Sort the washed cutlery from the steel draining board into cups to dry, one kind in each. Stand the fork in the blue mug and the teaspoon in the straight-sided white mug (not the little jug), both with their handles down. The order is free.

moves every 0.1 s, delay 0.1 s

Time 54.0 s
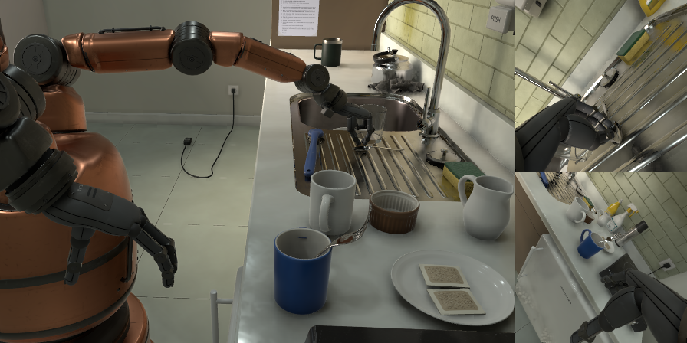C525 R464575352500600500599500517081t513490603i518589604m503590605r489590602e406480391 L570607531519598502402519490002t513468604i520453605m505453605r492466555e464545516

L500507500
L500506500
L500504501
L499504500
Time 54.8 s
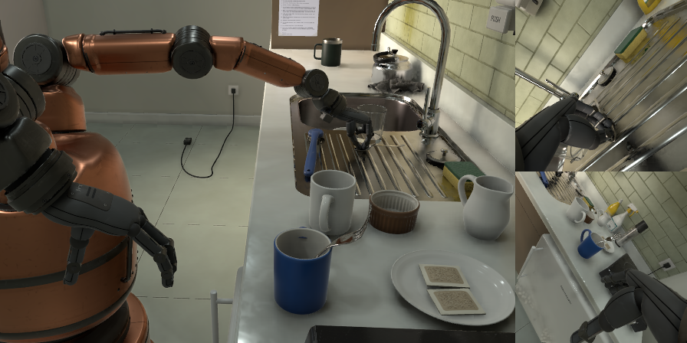C525 R464575352500600500599500517081t513490603i518589604m503590605r489590602e406480391 L570609531519598502402520491000t513466604i520454605m505453605r492466555e464547517

Lt499504501
hold
L499503500t499505501
L499502499500501500500t499506502
L497502495500502500500m499500501
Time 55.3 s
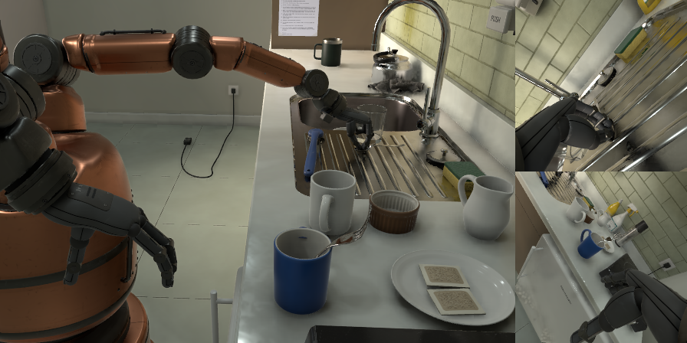C525 R464575352500600500599500517081t513490603i518589604m503590605r489590602e406480391 L570609531519598502402519491000t513466604i520454605m506453605r492466555e464547517

L494501490500504501500t500506502
L492502485500507501500m499500500
L490502481500510501500
L488502479500513501500t501507501
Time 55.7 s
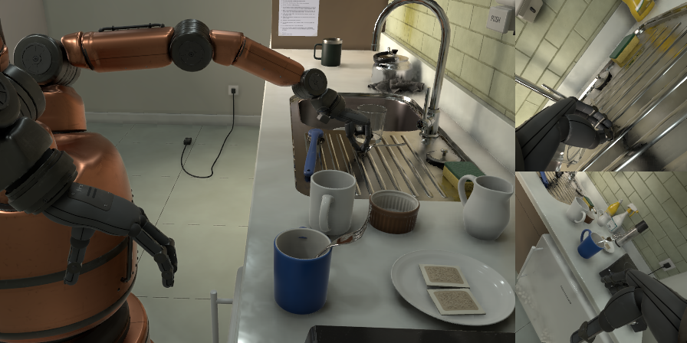C525 R464575352500600500599500517081t513490603i518589604m503590605r489590602e406480391 L568609528519598501402519495000t512466604i520454605m505453606r492466555e464542516

L488502478500515500500
L489502478499517500500m501499500
L490502478499518500500t501504501
L490501479500519500500m501499501
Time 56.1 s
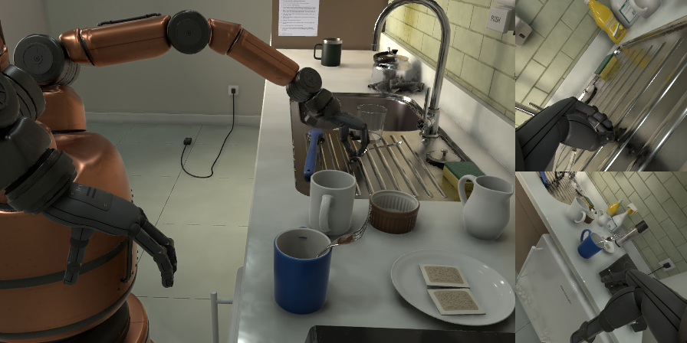C525 R464575352500600500599500517081t513490603i518589604m503590605r489590602e406480391 L564609519519598498403519514003t512470605i520454605m505454605r492466555e462536522

L489501479500519500500t501501501
L489500480500519500500e500502505
L490501480500519500500e500504501
L491501481500518500500m499500500e501507502
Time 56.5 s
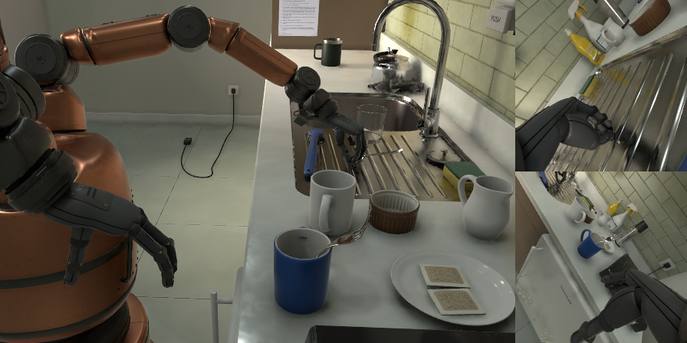C525 R464575352500600500599500517081t513490603i518589604m503590605r489590602e406480391 L560609510518598492411519540002t512468604i520454605m506453605r492466555e461536527

L490502482500518501500
L491502482500518501500t501501500
L491501481499519500500
L491500482499518500500t501499500
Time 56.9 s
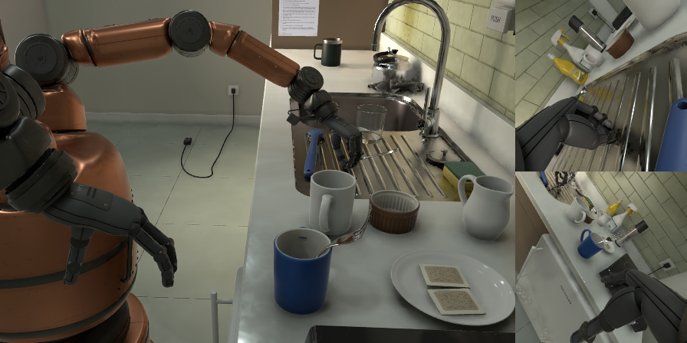C525 R464575352500600500599500517081t513490603i518589604m503590605r489590602e406480391 L555610501514598488427519565004t513471605i520454605m505454605r492466555e462540527

L492500484500517500500t500499500
L493501487500514500500t500499500
L495501490500509500500
L497501495500505500500t501500500
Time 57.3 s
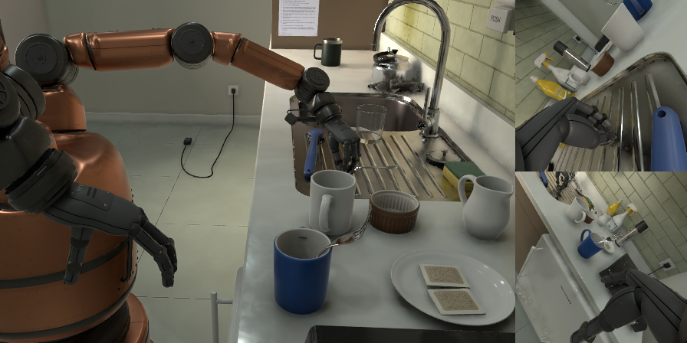C525 R464575352500600500599500517081t513490603i518589604m503590605r489590602e406480391 L552610494511598484445519581002t512468605i520454605m505454605r492466555e463546524

Lt502501500
hold
Lt503502500
hold
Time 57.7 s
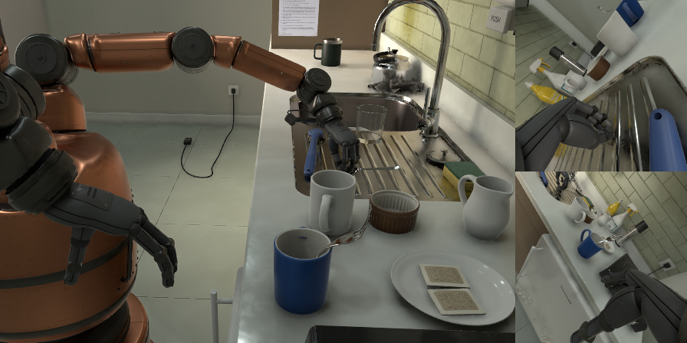C525 R464575352500600500599500517081t513490603i518589604m503590605r489590602e406480391 L551610492510598484449519584000t511467604i520454605m505454605r492466555e463548523

Lt502503501
L500500500
Lt501504501
hold
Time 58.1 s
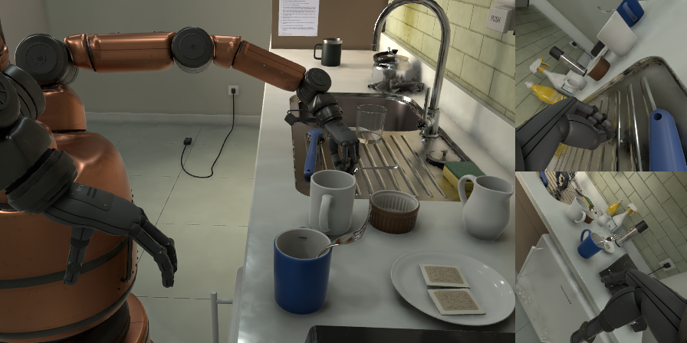C525 R464575352500600500599500517081t513490603i518589604m503590605r489590602e406480391 L551610492510598484449519584001t513467604i520454605m505454605r492466555e463548523

hold
hold
Lt500503501
L500500500
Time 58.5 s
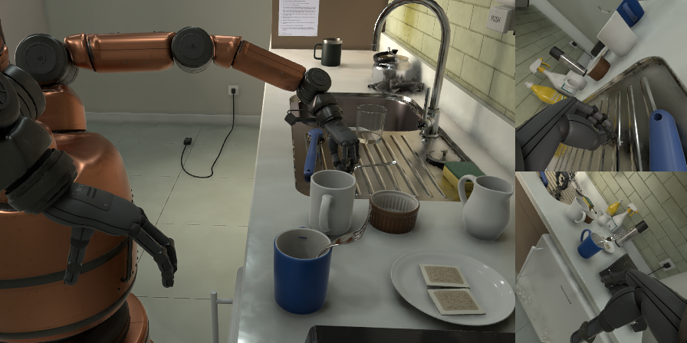C525 R464575352500600500599500517081t513490603i518589604m503590605r489590602e406480391 L551610492510598484449519584001t514468604i520454605m505454605r492466555e463548523

L500498500
L500496500t499503501
L500493500
L501491501500498500500t499500500
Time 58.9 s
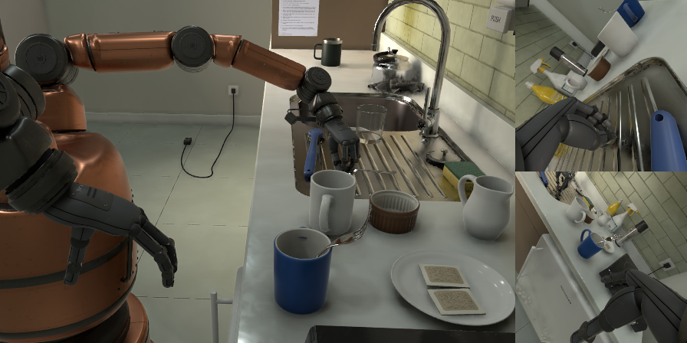C525 R464575352500600500599500517081t513490603i518589604m503590605r489590602e406480391 L551609492510598484449519584003t513470605i520454605m505454605r492466555e463547523

L503491503500493500500t499498500
L506492505500489500500
L507494506500486500500
L508496507500483500500t500499499
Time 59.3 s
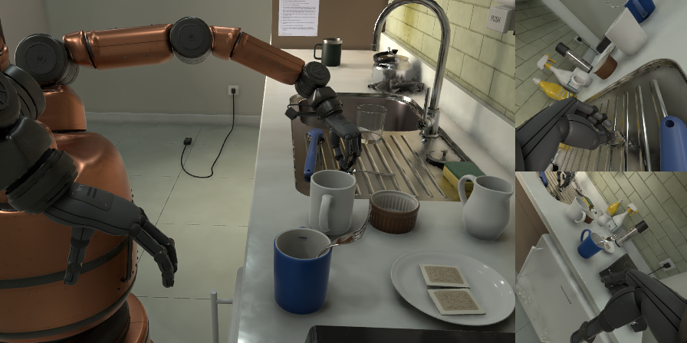C525 R464575352500600500599500517081t513490603i518589604m503590605r489590602e406480391 L552605494512598485441519579003t512469605i520454605m505454605r492466555e463542524

L509497507500482500500
L509497507500483500500
L511498507500483500500
L513499509500482500500
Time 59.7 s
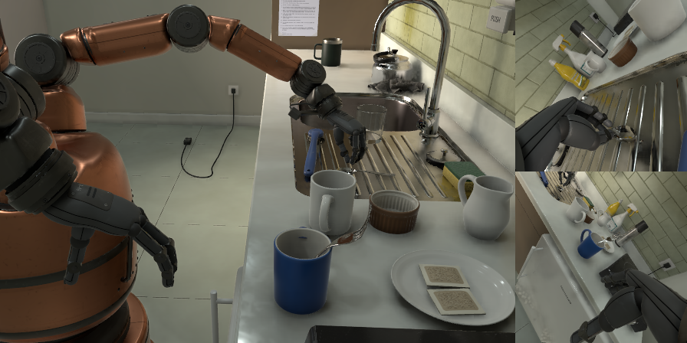C525 R464575352500600500599500517081t513490603i518589604m503590605r489590602e406480391 L556604497515598488423519561002t512468604i520454605m505454605r492466555e462535524

L515501509500482500500
L517502510500483499500
L517502509500484499500
L516501509500485499500
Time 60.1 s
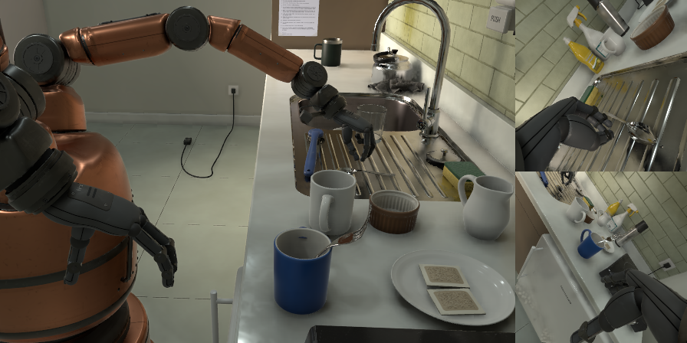C525 R464575352500600500599500517081t513490603i518589604m503590605r489590602e406480391 L562604500517598492411519541002t512468604i520454605m505454605r492466555e462536519

L512501507500489499500
L507501504500493499500
L503500502500496500500
hold
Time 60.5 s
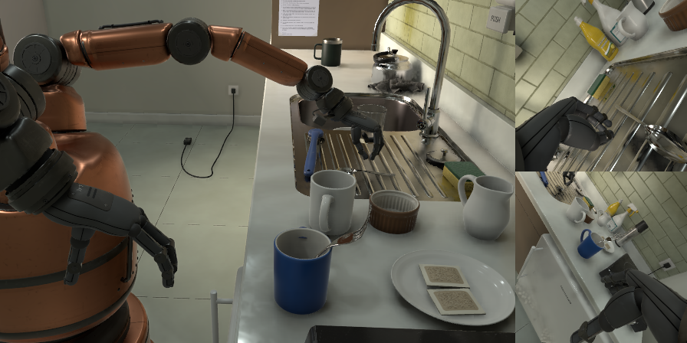C525 R464575352500600500599500517081t513490603i518589604m503590605r489590602e406480391 L569605504520598495405521523002t512468604i520454605m505453605r492466555e464541513

hold
hold
L499503498500499500500
L498507495500498501500
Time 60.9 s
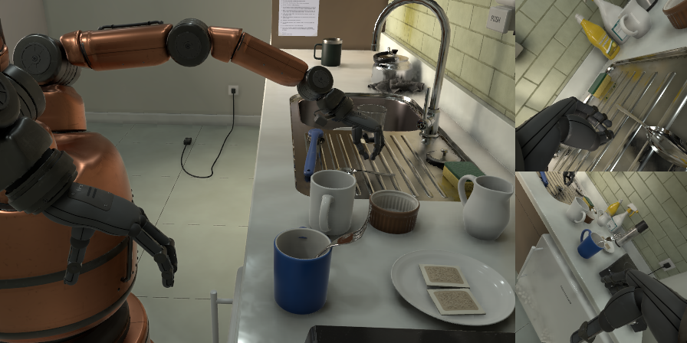C525 R464575352500600500599500517081t513490603i518589604m503590605r489590602e406480391 L569605504520598496404521521002t512468604i520454605m505454605r492466555e464541512

L497511491500497502500
L497511489500497502500
L498508488
L499504488500501500500
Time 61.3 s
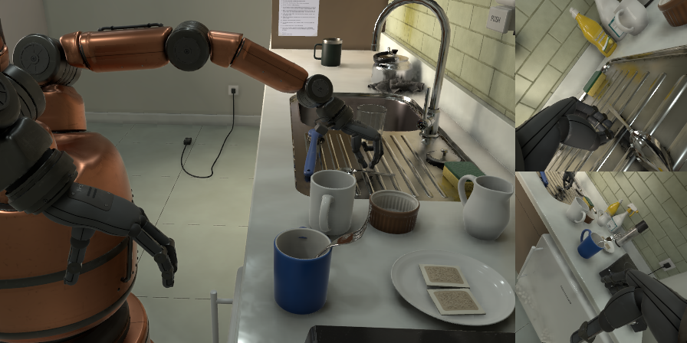C525 R464575352500600500599500517081t513490603i518589604m503590605r489590602e406480391 L568609500518598496403518517002t512468604i520454605m505454605r492466555e464542509

L499501487500503500500
L499500487500504500500
L500500487500505500500
L500499488500506500500
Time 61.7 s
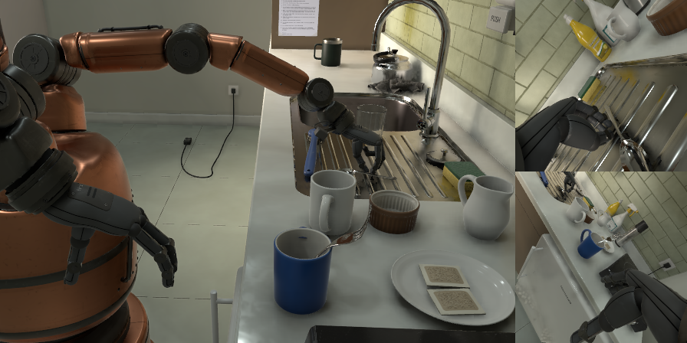C525 R464575352500600500599500517081t513490603i518589604m503590605r489590602e406480391 L567610495518598496404518521002t512468604i520454605m505454605r492466555e464543507

L499500488500507500500t500500501
L499500487500507500500
L498500487500507500500
L497500487500508500500
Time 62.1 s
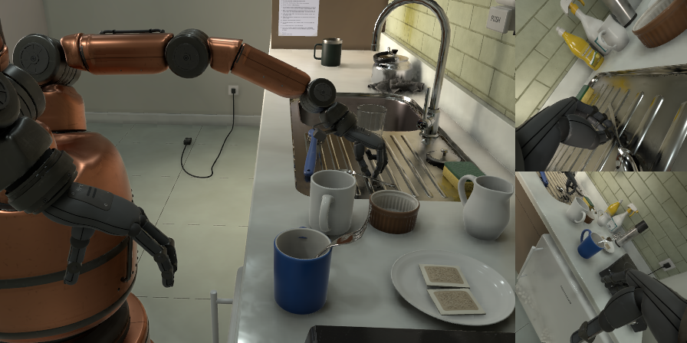C525 R464575352500600500599500517081t513490603i518589604m503590605r489590602e406480391 L567610490517598494406518530002t512468605i520454605m505454605r492466555e464546506

L497500488500508500500
L496500488500507500500t501501500
L494500489500506500500
L493500490500506500500
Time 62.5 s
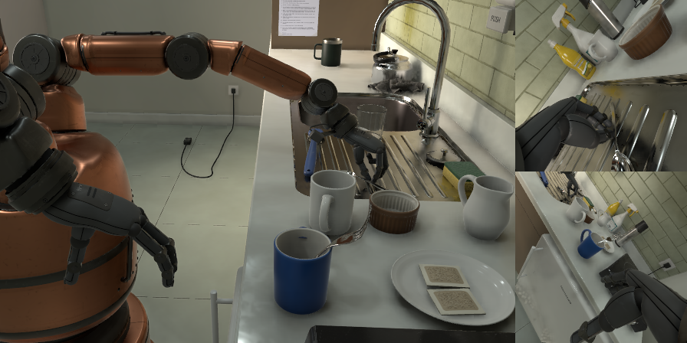C525 R464575352500600500599500517081t513490603i518589604m503590605r489590602e406480391 L566610483516598492411518542001t512467605i520454605m505453605r492466555e464547506

L493498492500506500500
L493496495500504500500
L496491499
L499487501500497500500
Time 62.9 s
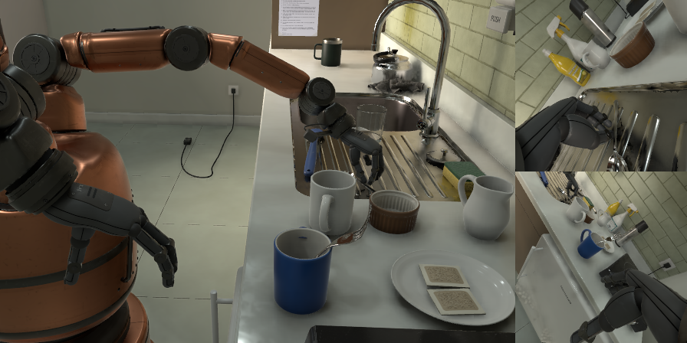C525 R464575352500600500599500517081t513490603i518589604m503590605r489590602e406480391 L563609480515598491414518548002t513468605i520454605m505454605r492466555e464543507

L497484504500491500500
L492483505500486500500
L491484506500485500500
L493488505500488500500
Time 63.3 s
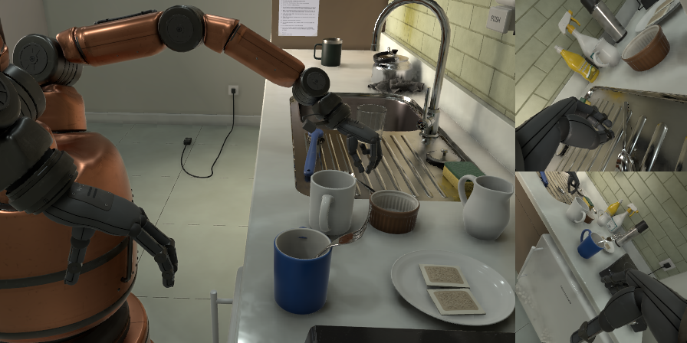C525 R464575352500600500599500517081t513490603i518589604m503590605r489590602e406480391 L561602482517598494408518534002t513468605i520454605m505453605r492466555e462533506

L497494503500494500500
hold
hold
L500499500
hold
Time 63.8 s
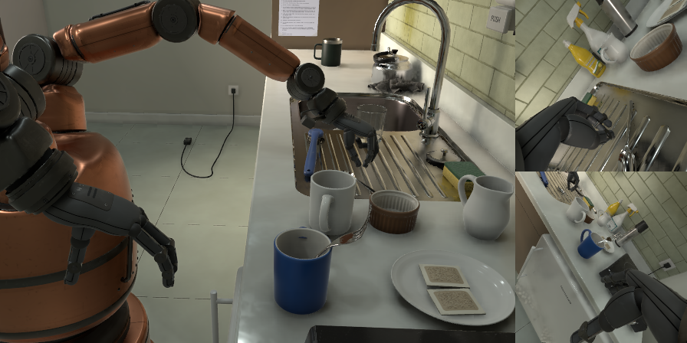C525 R464575352500600500599500517081t513490603i518589604m503590605r489590602e406480391 L560600483517598495405518527002t513468605i520454605m505453605r492466555e460527503

hold
Lt500501500i500498501
Lt499510502i500487503m500506494
Lt499524502i498474503m499513479
Lt500534500i496467500m500511465
Lt501530498i494471496m500504465
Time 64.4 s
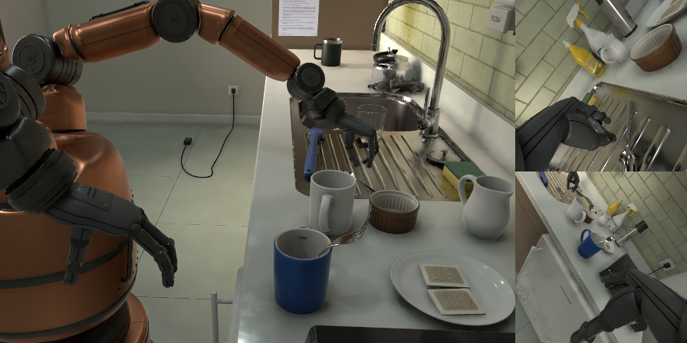C525 R464575352500600500599500517081t513490603i518589604m503590605r489590602e406480391 L560600483517598495405518527009t512473606i520446607m505457602r492466555e460527503

Lt501522496i495481495m501499479
Li496490497
Lm501499497
hold
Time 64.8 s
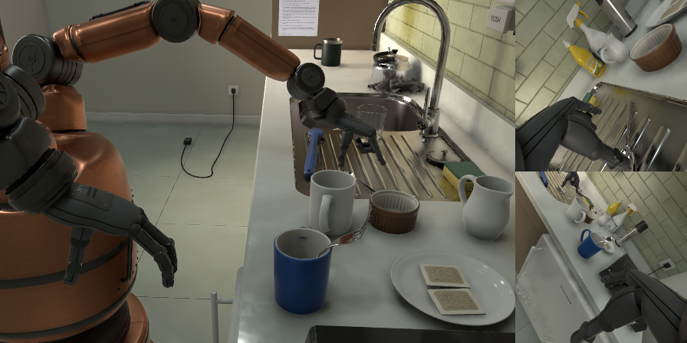C525 R464575352500600500599500517081t513490603i518589604m503590605r489590602e406480391 L560600483517598495405518527055t513508604i514415605m505465564r492466555e460527503

Lt500499500i500501500
L500500500500499500500t500492500i500509499
L500500500500498500500t500486495i500511495
L499501500500496501500t500485489i500515488
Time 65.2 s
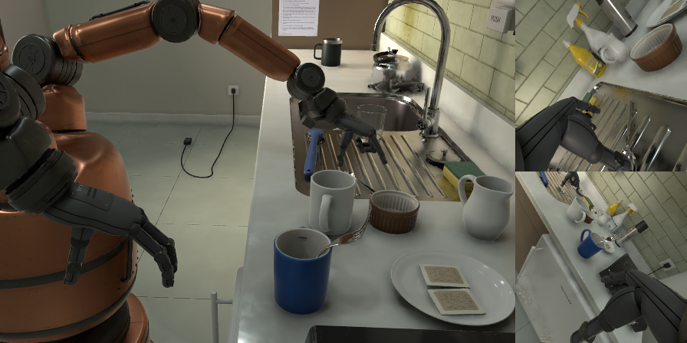C525 R464575352500600500599500517081t513490603i518589604m503590605r489590602e406480391 L560600483517598495405518527058t513509603i513413604m506464563r492466555e460527502

L499501501499493502500t500488487i500512488
L499501501499491502500t500489491i500510492
L498502501499489503500t501489496i501510497
L498503501498487503500t501490498i501510499
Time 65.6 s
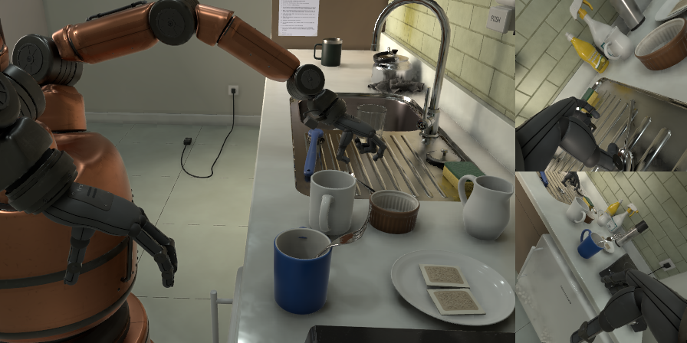C525 R464575352500600500599500517081t513490603i518589604m503590605r489590602e406480391 L559600484516599495403517519031t513492593i513431593m506464563r492466555e459527498

L499502501498487503500t501496500i501505500
L499502501499487503500t500499500i501505500
L499502501499487503500
L498502501499486503500t500499500
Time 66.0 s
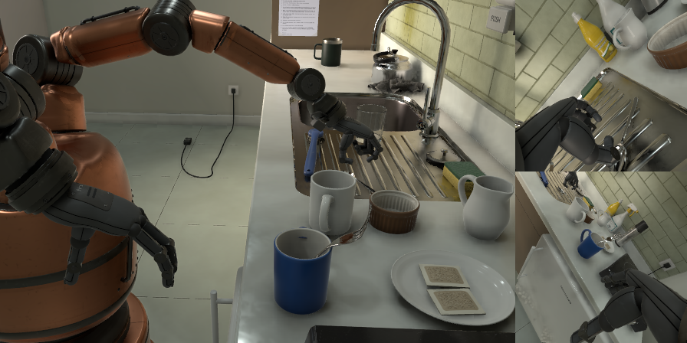C525 R464575352500600500599500517081t513490603i518589604m503590605r489590602e406480391 L559602484512599496401512497017t514482591i514441592m506464563r492466555e458529488

L498502501499486503500t500496500
L499502501498487503500
L499502502498487503500t500498499i500503499m500500499
L498502502499486503500t500498499i499500500m500499500
